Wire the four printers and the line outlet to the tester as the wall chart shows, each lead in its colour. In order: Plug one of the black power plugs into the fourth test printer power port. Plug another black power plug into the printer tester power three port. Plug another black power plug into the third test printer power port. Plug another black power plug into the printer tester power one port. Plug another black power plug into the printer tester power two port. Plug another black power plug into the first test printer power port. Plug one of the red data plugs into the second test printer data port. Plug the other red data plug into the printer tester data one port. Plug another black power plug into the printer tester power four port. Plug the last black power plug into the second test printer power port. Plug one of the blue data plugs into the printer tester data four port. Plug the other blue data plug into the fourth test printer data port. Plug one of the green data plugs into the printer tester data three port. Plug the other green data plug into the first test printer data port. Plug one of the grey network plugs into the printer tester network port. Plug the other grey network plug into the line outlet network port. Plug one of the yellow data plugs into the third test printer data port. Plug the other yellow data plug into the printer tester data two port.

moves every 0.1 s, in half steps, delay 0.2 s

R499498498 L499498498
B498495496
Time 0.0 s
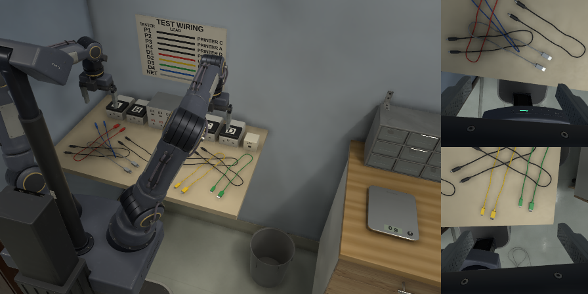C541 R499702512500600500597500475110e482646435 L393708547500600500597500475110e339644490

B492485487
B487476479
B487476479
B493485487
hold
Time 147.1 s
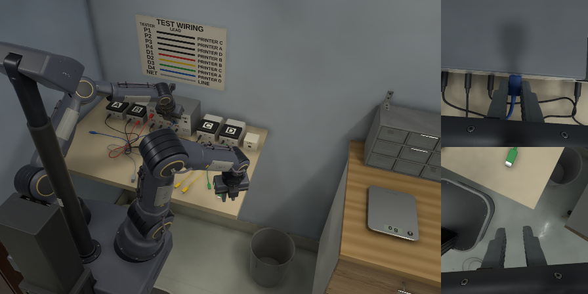C541 R515747464496598520598500520021e472642408 L458756586513590541595500468015e384679526

L497490495
L493476488e486488496
L476462483500498500500e473476493
L451460482500490500500
L424466490501478498495
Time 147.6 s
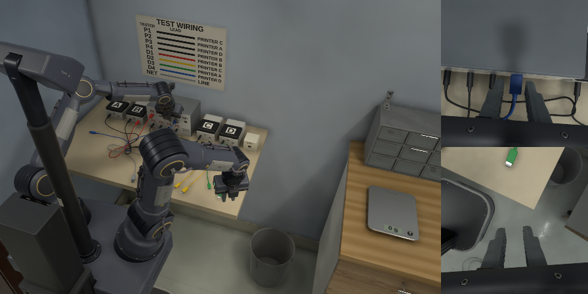C541 R515747464495598520598500520021e472642408 L457754585513590541595500469027e383678525

L401480498500466500500
L387490504500456500500
L381496505500448500500
L378500506500440500500e465478484
L380500507498436501500e472486490
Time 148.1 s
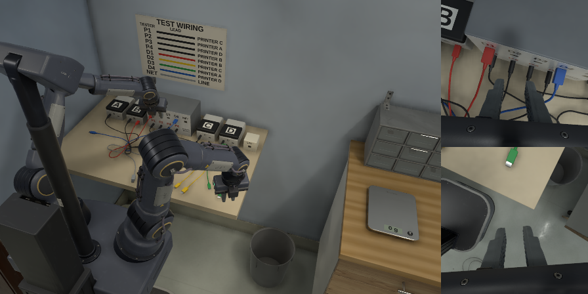C541 R515747464495598520598500520021e472643408 L436747584504590543600500493027e371667520

R498498499 L380500507498432501500e477488492
L382500505500432500500e479492492
L383500503500432500500e479496494
L383502503500434500500e479498501
L383508503500436500500e480502505
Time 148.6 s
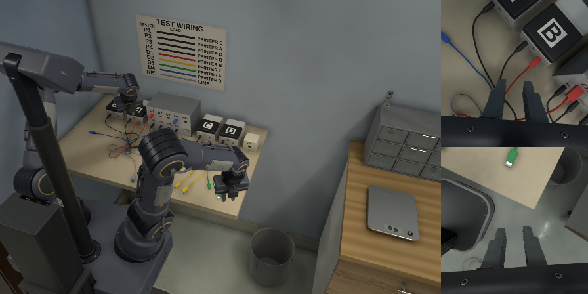C541 R515747464495598520598500520021e472643408 L403748586479590537586499551022e363662516

L389520503500440500500e480510511
L398534503499444502500
L417544502500456500500
L434550501500466500500
L449550498500474500500
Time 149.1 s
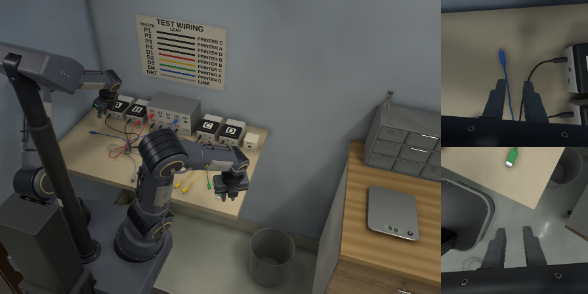C541 R515746464496598520598500520021e472643408 L373752587462591519543500590022e357663518

L467544499500482500500
L475536499500488500500
L485522500
hold
hold
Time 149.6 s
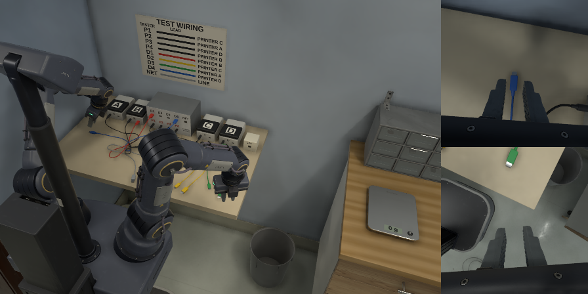C541 R515746464496598520598500520021e472643408 L361765587459591509522500598022e356669523

L499498498
hold
L501508498
L502524499
L501536498500498500500
L501540498
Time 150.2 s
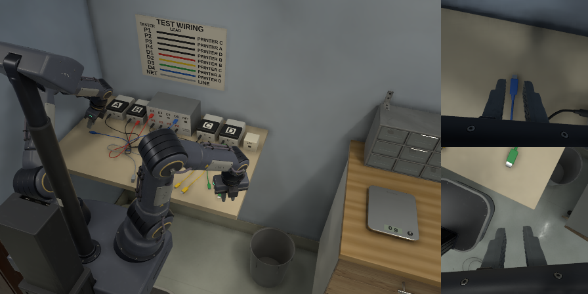C541 R515746464496598520598500520021e472643408 L360767587459591509521500598022e356670523

L501534498
L501524498
L501514498
L499504498
hold
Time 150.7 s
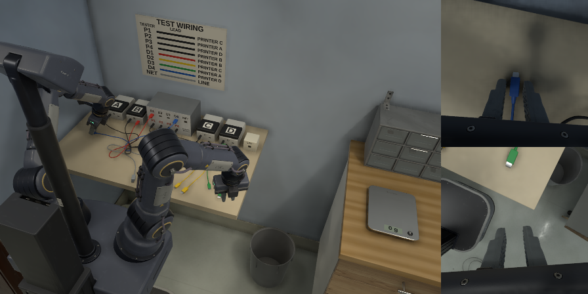C541 R515746464496598520598500520021e472643408 L360776587459591509520500598022e358674527

L499502498500500500478
hold
hold
L498502499
hold
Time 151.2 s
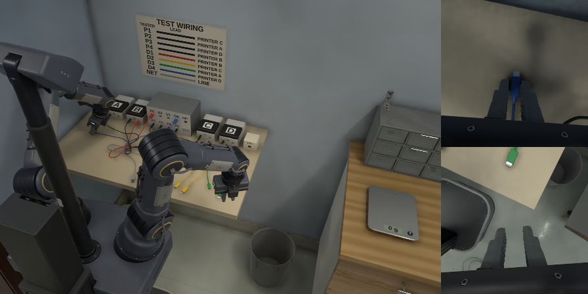C541 R515746464496598520598500520021e472642408 L361776587459591509521500598012e358674527

hold
L485494502
L469486506
L459466507e468488489
L454448508500502500500
L459426507500510500500
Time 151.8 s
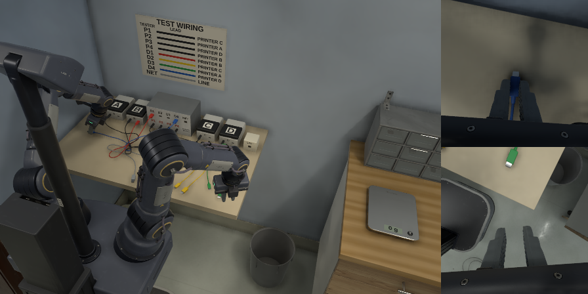C541 R515747465496598520598500520021e472643408 L357775588459591509521500598011e356674526

L467412506500520500500
L482406504500530500500
L498408501500540500500
L526416497500546500500
L556430491500552500500
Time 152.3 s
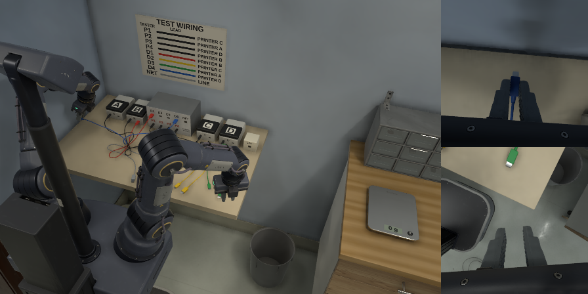C541 R515746464496598520598500520021e472643408 L348756590461591515534500594011e347664517

L578444486499556502500
L584458481500558500500
L588472472500560500500
L591482465500562500500
L590494458500562500500e487488478
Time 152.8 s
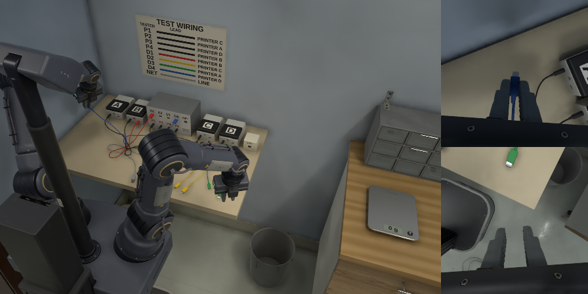C541 R515746464496598520598500520021e472643408 L361739588470591530571500570011e345655506

L589500454501562498500
L586504449499560498500
L586504449498556499500
L584506450500550500500
L584506450500546500500
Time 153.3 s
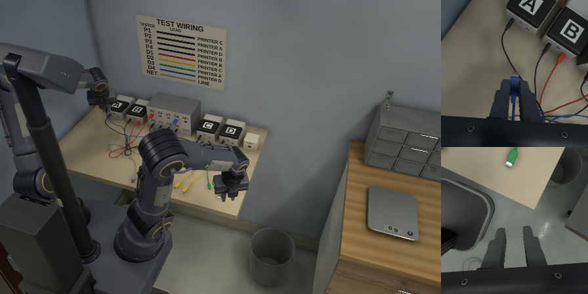C541 R515746464496598520598500520021e472643408 L386736578492590542598500519011e343651499

L572504455500538500500
L561502461501530498500
L548502469499520498500
L535502476498514499500
L518500486
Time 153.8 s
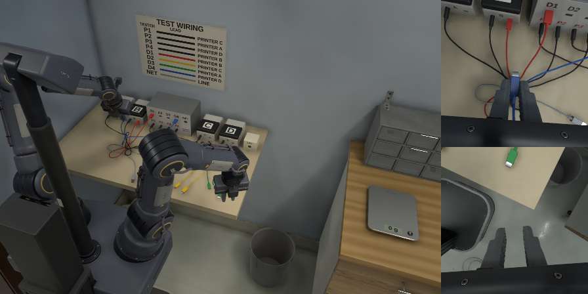C541 R515747464496598520598500520021e472643408 L409738565510590542597500475011e345651499

hold
hold
hold
hold
hold
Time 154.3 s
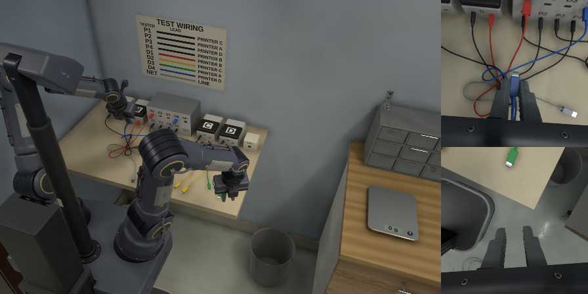C541 R515746464496598520598500520021e472643408 L414738561513591540595500469011e347651500

B500495500
B500483500
B500468500
B500456500
B500448500
B499442500
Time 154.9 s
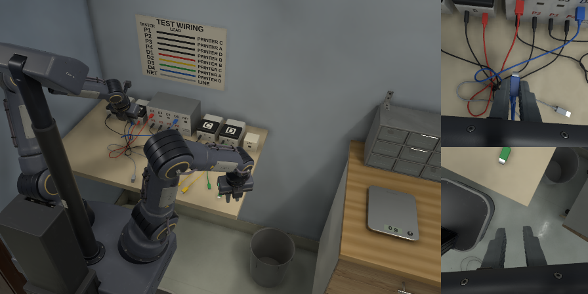C541 R521746462496598520598500520021e479643406 L420739560513591540595499469011e353651498

L501498498 B499442500
B500447500
B500456501
B500469500
B500484500
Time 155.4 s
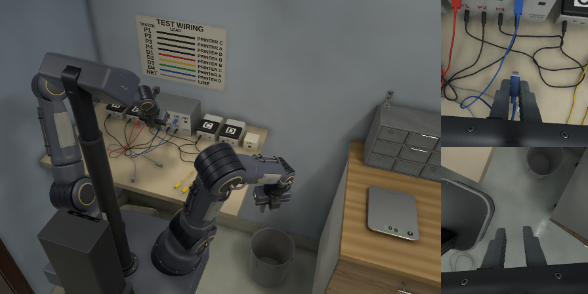C541 R550747453495598520598500520021e507643397 L449738550513591540595500469011e381651489

hold
hold
hold
hold
hold
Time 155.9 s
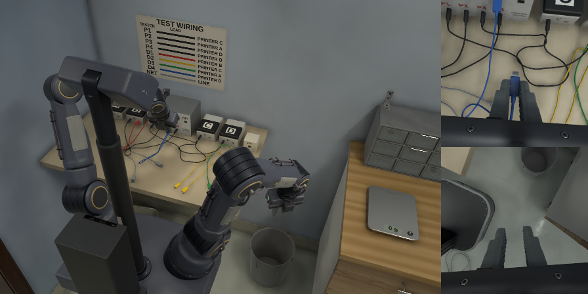C541 R557746450496598520598500520021e515643394 L456738547513591540595500469011e389651486

hold
hold
L514504502
L534508503
L556514507
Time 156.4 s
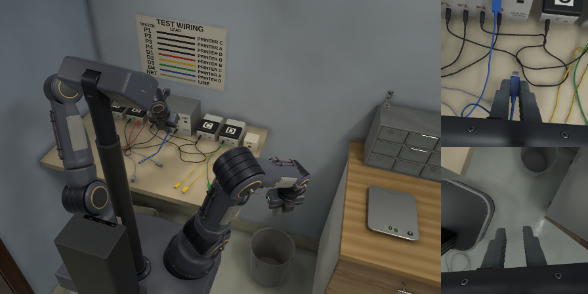C541 R558746450496598520598500520021e515643394 L457738547513591540595500469011e389651486

L572518509
L586524511
L596526512
L602526513
L600526513
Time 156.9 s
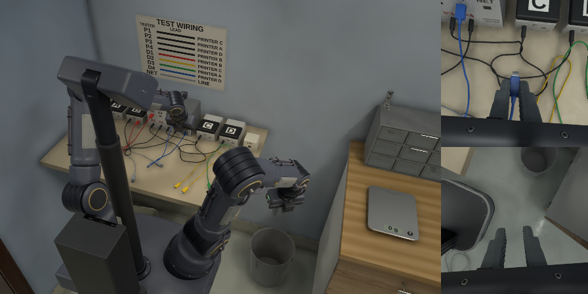C541 R558746450496598520598500520021e515643394 L476744550513591540595500469011e402656495

L598528514
L600530515e584556527
L596534514e581562522
L590544512
L574554512
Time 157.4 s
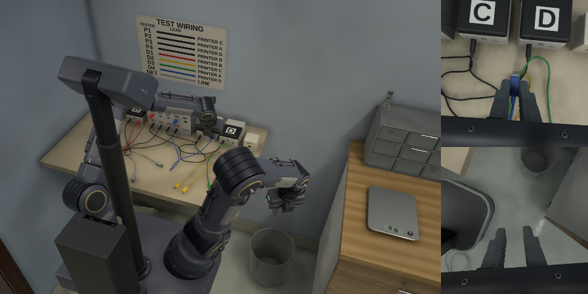C541 R558747450496598520598500520021e515642394 L501751554512591540595500469011e425669504

L557558511
L538554512
L523546515
L510534515
L503522513
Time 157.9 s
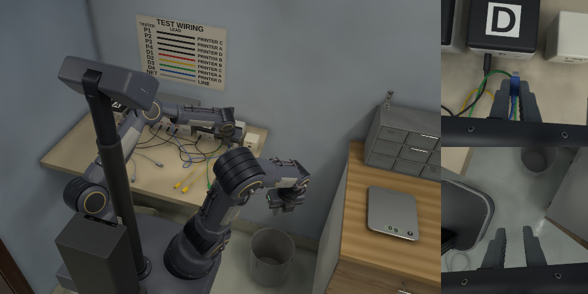C541 R558747450496598520598500520021e515643394 L520767558513591540595500469011e444685507

L500510506
hold
hold
hold
L496498505502500499500
L497498512
